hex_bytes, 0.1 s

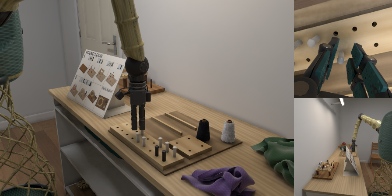R -40 446 993, 0 100 1, -7 -1 100, 26. Base. Camera 521, 0 33 95, 100 1 0

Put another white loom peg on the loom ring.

8037FE80C800800800C41800800800
